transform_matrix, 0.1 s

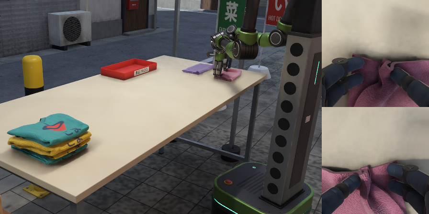R 481 -181 24, 2 0 -100, 36 -93 0, 33, tips 0 -27 146, 12 23 147, -12 23 146. L 421 -27 24, 0 0 -100, 37 -93 0, 33, tips 0 28 146, 12 -23 147, -12 -22 147. Base. Camera -895 1722 603, 67 -65 -35, -68 -73 4
right matrix: 0.933 0.360 0.017 0.481 0.360 -0.933 0.003 -0.181 0.016 0.004 -1.000 0.024; gripper: 0.033; thumb: 0.000 -0.027 0.146; index: 0.012 0.023 0.147; middle: -0.012 0.023 0.146
left matrix: 0.931 0.365 0.004 0.421 0.365 -0.931 0.002 -0.027 0.004 -0.001 -1.000 0.024; gripper: 0.033; thumb: 0.000 0.028 0.146; index: 0.012 -0.023 0.147; middle: -0.012 -0.022 0.147
base: 0.000 0.000 0.000

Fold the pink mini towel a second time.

right matrix: 0.932 0.361 0.016 0.482 0.361 -0.933 0.002 -0.184 0.016 0.004 -1.000 0.025; gripper: 0.049; thumb: 0.000 -0.039 0.145; index: 0.012 0.029 0.147; middle: -0.012 0.029 0.146
left matrix: 0.931 0.365 0.003 0.419 0.365 -0.931 0.003 -0.023 0.004 -0.002 -1.000 0.025; gripper: 0.049; thumb: 0.000 0.038 0.145; index: 0.012 -0.029 0.147; middle: -0.012 -0.029 0.147
